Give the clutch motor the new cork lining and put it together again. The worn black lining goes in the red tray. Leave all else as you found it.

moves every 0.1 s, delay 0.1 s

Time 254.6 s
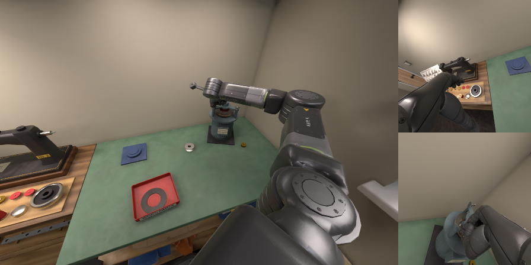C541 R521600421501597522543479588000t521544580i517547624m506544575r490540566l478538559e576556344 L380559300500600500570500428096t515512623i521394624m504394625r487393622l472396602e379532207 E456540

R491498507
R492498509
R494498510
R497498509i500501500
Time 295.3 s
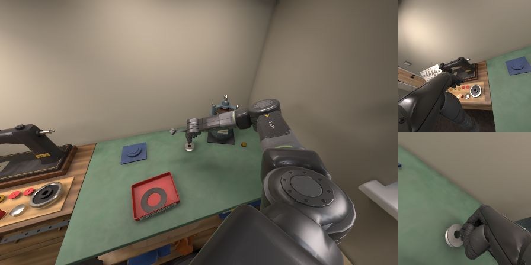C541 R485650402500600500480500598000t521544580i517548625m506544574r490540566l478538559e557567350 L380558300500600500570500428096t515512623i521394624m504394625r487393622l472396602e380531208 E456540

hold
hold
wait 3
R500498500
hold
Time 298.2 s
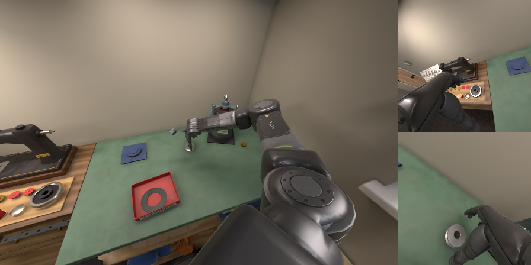C541 R485650403500600500480500598096t515488623i524606624m506606626r490540566l478539559e557567351 L380558300500600500570500428096t515512623i521394624m504394625r487393622l472396602e380531208 E456540

R500506497t500516501i500487501m500491499e496500501
R500509497i500486501m500488500
R501510498i500495500m500488500
R501511498i500496500m500494500
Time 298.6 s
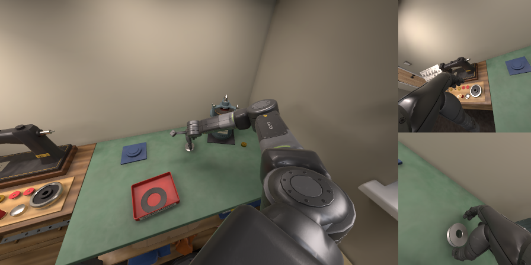C541 R485653402500600500480500598076t515503624i524592626m506596625r490540566l478539559e556568351 L380558300500600500570500428096t515512623i521394624m504394625r487393622l472396602e380531208 E456540

R501510498t500501501i500501500m500499500
R500507498i500498500m500498501
R500505498m500498500
Ri500498500
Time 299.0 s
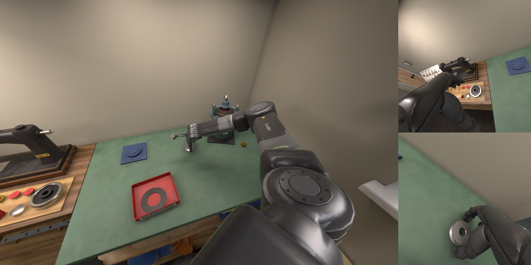C541 R486658402500600500480500598072t515504625i523591626m506591625r490540566l478539559e554570351 L380558300500600500570500428096t515512623i521394624m504394625r487393622l472396602e380531208 E456540

R500500499
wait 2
Ri500498500m500497501
Rt500503500i500496500m500495501
Ri500496500m500495500
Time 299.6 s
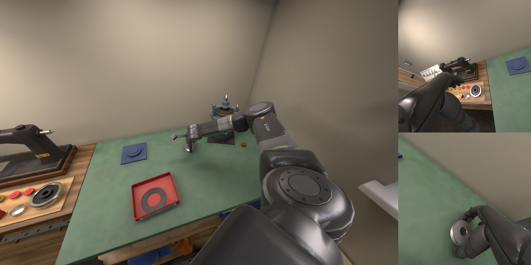C541 R486658402500600500480500598069t515504625i523589625m506588625r490540566l478539559e554570351 L380558300500600500570500428096t515512623i521394624m504394625r487393622l472396602e380531208 E456540

Ri500496500m500495500
Rt500503500i500495500m500495500
Ri500495500m500495500
Rt499503500i500495500m500495500
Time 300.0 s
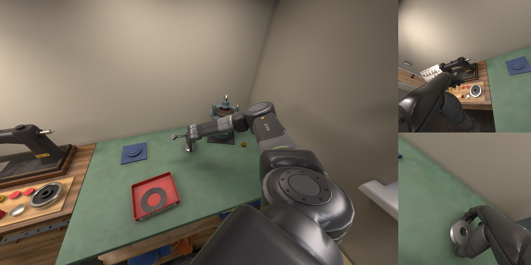C541 R486658402500600500480500598059t515508625i523583625m506582626r490540566l478539559e554570351 L380558300500600500570500428096t515512623i521394624m504394625r487393622l472396602e380531208 E456540

Rt500503500i500495500m500494500
Ri500495500m500494500
Rt500499500i500495500m500500499
Rt500502500i500499500m500498499
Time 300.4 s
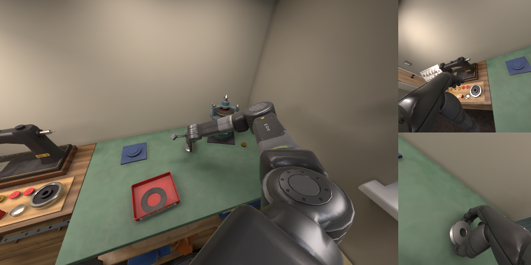C541 R486658402500600500480500598054t515509625i524578626m506577626r490540566l478539559e554570351 L380558300500600500570500428096t515512623i521394624m504394625r487393622l472396602e380531208 E456540

Rt500510499i500497499m500496498r500500498l501500499
Rt501518498i499494499m500492498r500500497l501500497
Rt501519498i499493499m500492498
Rt501519498i499491499m500489498r500500497
Ri499490499r500500497l501500498
R500497499t500518498l501501498
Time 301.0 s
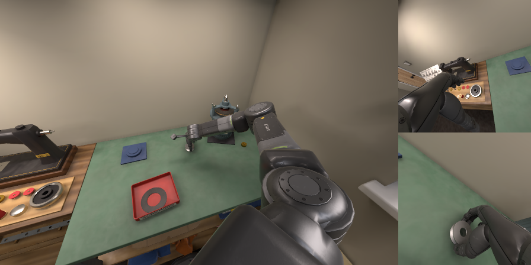C541 R486658402500600500480500598051t516511625i523577625m506576625r490540563l479539557e554570351 L380558300500600500570500428096t515512623i521394624m504394625r487393622l472396602e380531208 E456540

R500489498r500500497l500501498
R500479498500501501500l500500498
R501468499500503501500r500501497l500500498
R502461500500504500500
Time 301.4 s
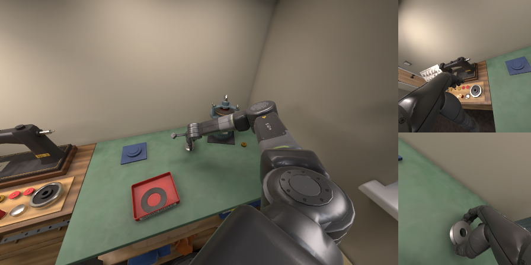C541 R486655402500600500480500598051t515511625i523576625m506576625r490540560l479540554e556569351 L380558300500600500570500428096t515512623i521394624m504394625r487393622l472396602e380531207 E456540

R503452501500506500500r500501498l500501498
R504446501500506500500
R507443503500506500500r500501498
R510443505500506499500
